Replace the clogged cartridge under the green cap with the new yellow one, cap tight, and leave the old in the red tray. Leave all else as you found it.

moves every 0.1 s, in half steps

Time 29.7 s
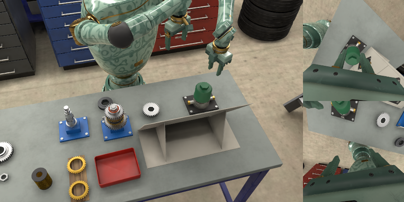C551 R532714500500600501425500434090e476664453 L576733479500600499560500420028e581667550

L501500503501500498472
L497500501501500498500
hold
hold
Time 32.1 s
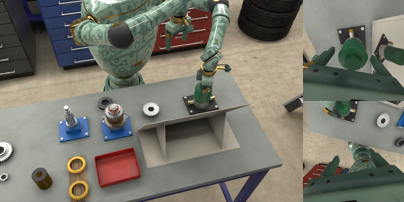C551 R532714500500600501425501434090e476664453 L565756467501600500488500401109e579687536

L499512502
hold
hold
L499498502500500500460
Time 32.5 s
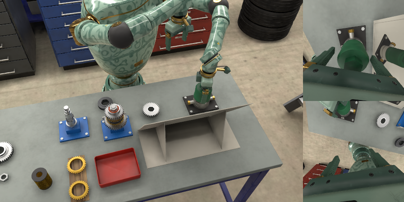C551 R532714500500600501425501434090e476664453 L565758467501600500488500401109e579688536

L499500502500500500460
L500500500500500500460
L498500499500500500490
L498498499500496500490
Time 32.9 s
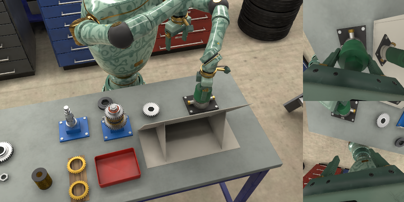C551 R532714500500600500425501434090e476664453 L565758467501600500488500401077e579688536

L500498500500470500490
L500496500500442500500
L500494500500426500500
L501494498500430500490
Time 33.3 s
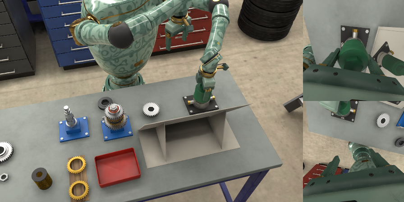C551 R532714500500600501425500434090e476664453 L565758468500600500518500402078e578686536

L499494497501454498490
L498494499501478498490
hold
hold
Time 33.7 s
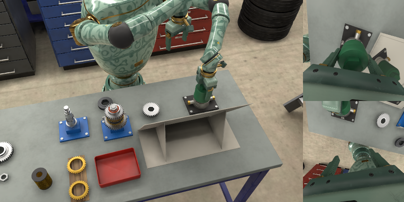C551 R532714500500600501425500434090e476664453 L565758468500600500532500405077e578684536

hold
hold
hold
L498478499
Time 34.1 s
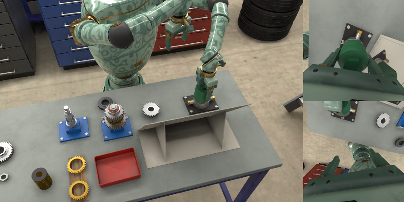C551 R532714500500600501425500434090e476664453 L565758467500600500537500407077e577684536

L498456499
L499440502
L504428505
L522422524
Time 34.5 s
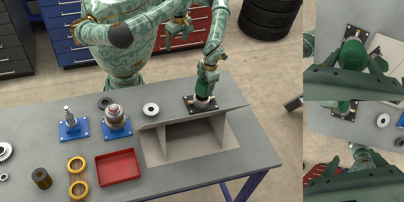C551 R532714500500600501425501434090e476664453 L565745468500600500537500407077e577677538

L545426548
L564446571
R503500499 L575468583
R519502482 L581484589
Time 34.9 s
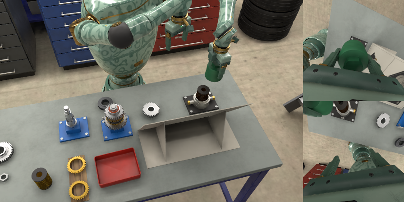C551 R532714499500600501425501434090e476664453 L578733481500600499537499407077e584671553

R540508461500502500500 L582492590
R557520446500504500500 L583500588
R568534437500504500500 L583506588
R569546435498504499500 L577510584
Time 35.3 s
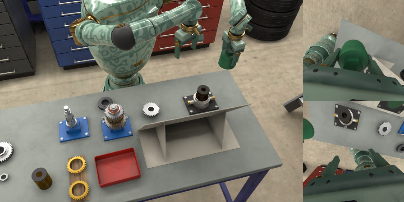C551 R543719488500600501423500436090e479667455 L596733500500600499537499407077e591673572

R565556437499504497500 L569512577
R562564442499504497500 L555512562
R558570445498504499500 L538512544
R552572450498504499500 L521506523
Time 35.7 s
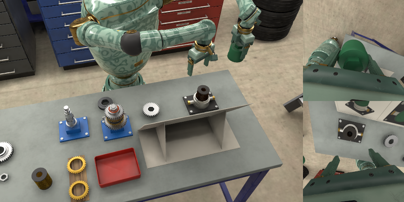C551 R557733475499600501421500438090e487676457 L609736514500600500537500407077e594677584

R545570458499504497500
R532558469
R521542478499502497500 L497498501
R511522490
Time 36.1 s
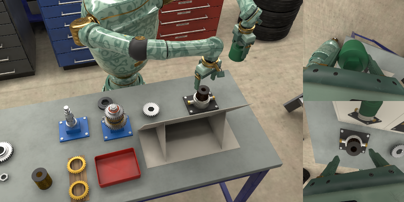C551 R564746468500600501420500440090e492686461 L610736515501600500537500407077e594678585

R504506498
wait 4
R499498502
hold
hold
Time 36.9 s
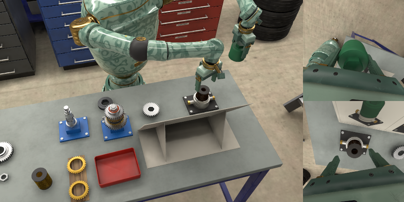C551 R565747467500600501420501440090e492687461 L610736515501600500537500407077e594678585

R494512501
R493530500
R494542498
R497546498
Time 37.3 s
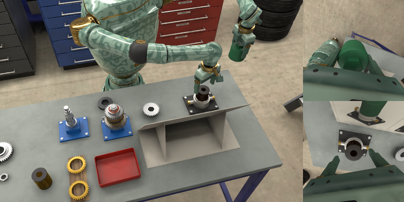C551 R564753467500600501420501440090e492690460 L610736515501600500537500407077e594678585

R497544501
R499538502
R500530500
R500520500
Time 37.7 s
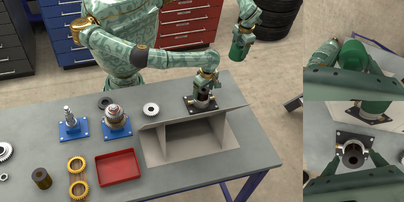C551 R564761467500600501420501440090e492695459 L610736515501600500537500407077e594678585

R500510500
hold
R497498501
hold
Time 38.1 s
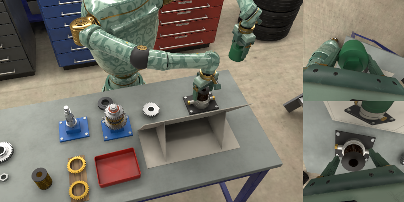C551 R564763467500600501420501440090e492695459 L610736515501600500537500407077e594678585

hold
R499498502500500500460
R499498502500500500460
R500498500500500500460
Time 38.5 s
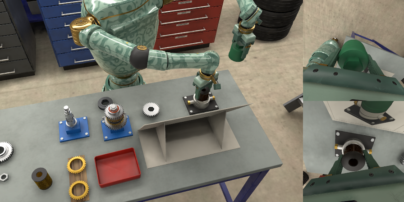C551 R564763467500600501420501440056e492695459 L610736515501600500537500407077e594678585

R500500500500500500490
R499496502500500500490
R499478502500500500490
R497456501
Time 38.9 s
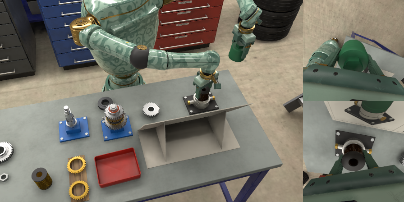C551 R564761467500600501420501440056e492694460 L610736515501600500537500407077e594678585

R497436501
R495422504
R476408515500504500500
R453400524499510502500e461440472
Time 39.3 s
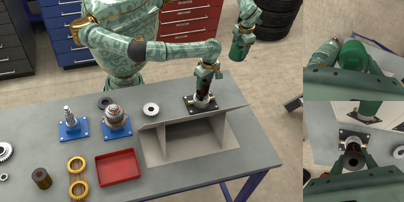C551 R562745468501600500419501441056e490684458 L610736515500600500537500407077e594678585

R428402515499512502500
R412410500502512501500
R399426479503512502500
R391444462501514503500
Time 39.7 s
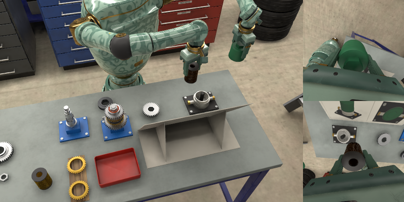C551 R544725468501600500414501449056e474672447 L610736515500600500537500407077e594678585

R391460448501514503500
R391474436501514503500
R394488428501512503500
R397496423502512501500
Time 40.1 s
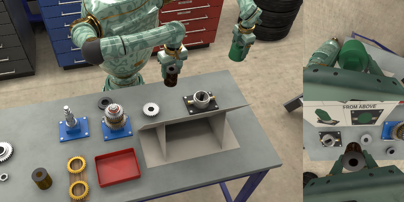C551 R521719455501600500410501457056e450668436 L610736515500600500537500407077e594678585

R401506418502514501500
R403514415501514503500
R408522411499512502500
R414528408499512502500
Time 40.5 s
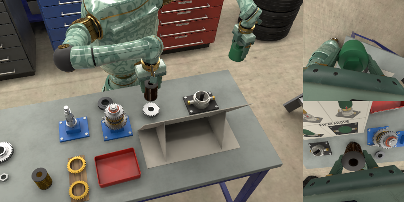C551 R500722436501600501406501466056e427672431 L610736515500600500537500407077e594678585

R420536407499514502500
R423542406500514500500
R427548404500514500500
R432552403499514502500
